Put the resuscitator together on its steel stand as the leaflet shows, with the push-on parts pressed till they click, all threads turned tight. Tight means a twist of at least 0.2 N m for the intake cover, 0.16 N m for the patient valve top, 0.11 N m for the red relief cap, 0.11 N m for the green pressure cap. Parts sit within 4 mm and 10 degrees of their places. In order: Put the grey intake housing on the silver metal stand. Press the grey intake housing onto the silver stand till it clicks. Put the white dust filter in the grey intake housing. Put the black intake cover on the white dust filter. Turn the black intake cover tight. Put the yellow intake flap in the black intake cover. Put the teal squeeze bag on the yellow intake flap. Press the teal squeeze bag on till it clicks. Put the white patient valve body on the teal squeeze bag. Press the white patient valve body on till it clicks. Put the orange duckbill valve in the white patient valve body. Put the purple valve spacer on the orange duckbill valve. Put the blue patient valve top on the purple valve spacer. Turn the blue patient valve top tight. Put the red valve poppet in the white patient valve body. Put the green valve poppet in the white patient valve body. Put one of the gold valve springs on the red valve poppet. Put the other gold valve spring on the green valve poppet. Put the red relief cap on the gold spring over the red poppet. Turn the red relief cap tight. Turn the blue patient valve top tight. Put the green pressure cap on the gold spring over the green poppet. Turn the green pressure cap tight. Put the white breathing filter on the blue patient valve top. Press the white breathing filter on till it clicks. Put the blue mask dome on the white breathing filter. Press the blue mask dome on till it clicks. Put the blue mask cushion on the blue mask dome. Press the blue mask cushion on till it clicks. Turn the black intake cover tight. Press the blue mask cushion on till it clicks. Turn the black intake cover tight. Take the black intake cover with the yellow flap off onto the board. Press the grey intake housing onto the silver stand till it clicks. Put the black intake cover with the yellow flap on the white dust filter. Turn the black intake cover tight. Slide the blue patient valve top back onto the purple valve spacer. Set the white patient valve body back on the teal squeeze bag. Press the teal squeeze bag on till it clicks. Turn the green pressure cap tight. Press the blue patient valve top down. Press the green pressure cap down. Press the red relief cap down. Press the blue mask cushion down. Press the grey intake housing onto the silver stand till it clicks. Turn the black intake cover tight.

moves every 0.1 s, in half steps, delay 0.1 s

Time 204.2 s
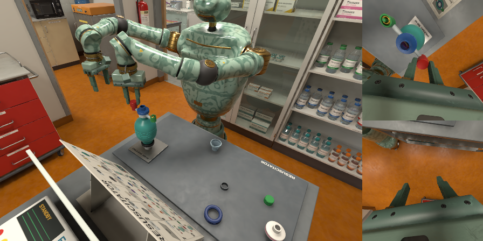C537 R411598443499600500465500406070e422543515 L456594407500600499403500525029e526562407

L500500500500606500500
L500500500500606500500e500500500
L501500501500606500500e500496497
L503500500499608499500
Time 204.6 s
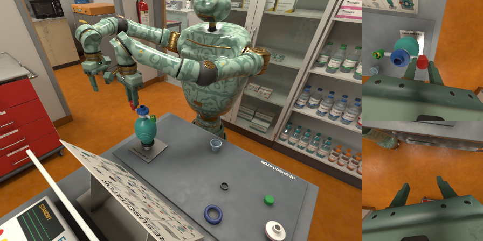C537 R411598443499600500465500406070e422543515 L456595407499600500448500585029e526562407

L503500500499606499500e500502500
L500500500500600500500e503496497
L501500499500564500500
L501500499500524500500
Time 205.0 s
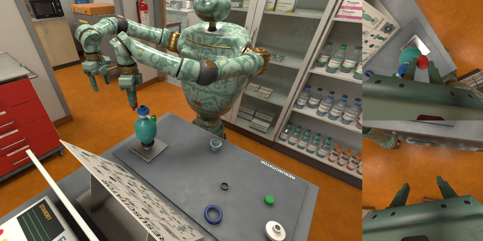C537 R411598443499600500465500406070e422543515 L456595407499600499517501599029e526562407

L500500500500504500500
hold
hold
L503500500500500500510
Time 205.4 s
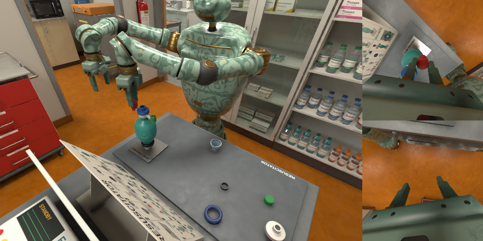C537 R411598443499600500465500406070e422543515 L456595407500600500521500598029e526562407

L503500500500500500508
hold
hold
L501498501500492500500
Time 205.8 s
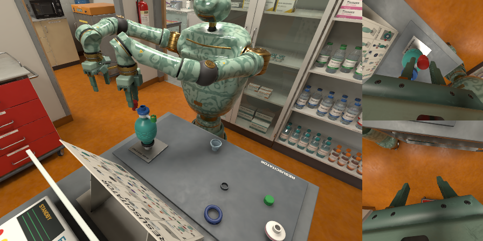C537 R411598443499600500465500406070e422543515 L456595407500600500521500598037e526562407

L501498501500456500500
L500498500500414500500
L500498500499392501500
L501498501499388501500
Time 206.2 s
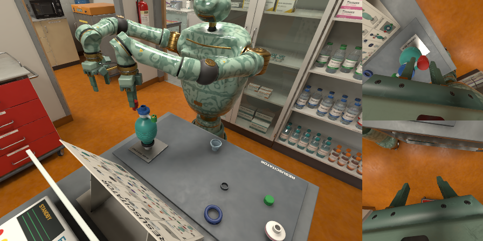C537 R411598443499600500465500406070e422543515 L456595406500600500481500598037e526559406

L501500501500388500500
L501498501500388500500
L501498501500388500500e510472499
L501498501500388503500
